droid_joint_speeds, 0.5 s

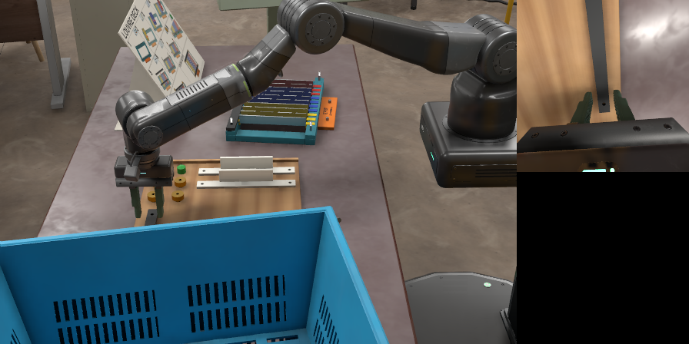R joints -21 80 28 0 72 -69, 777 210 44, 0 0 -100, 100 0 0, 34. Torso joints 481. Base. Camera 516 1531 951, 2 -85 -53, -100 -1 -2

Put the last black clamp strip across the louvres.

[0.00, 0.05, -0.01, 0.00, -0.05, 0.00, 0.69, 0.000, 0.000, 0.000, 0.000]
